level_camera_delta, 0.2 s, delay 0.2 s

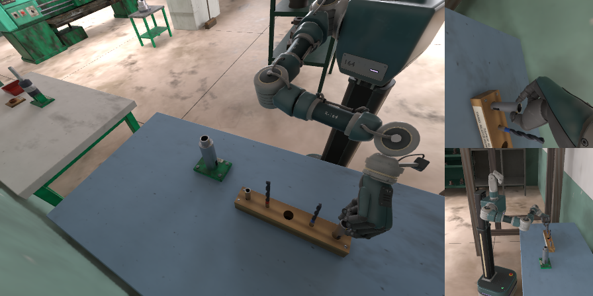R 232 527 182, -48 88 0, 1 1 -100, 9, tips 16 30 124, 15 63 125, 7 45 63, -10 42 56, -22 41 51. Base. Camera 1431, -10 75 66, 99 13 0

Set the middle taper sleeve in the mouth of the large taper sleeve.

R497423509500492500491t501515496i502487496m500500500r499501499l500501500 B500500500
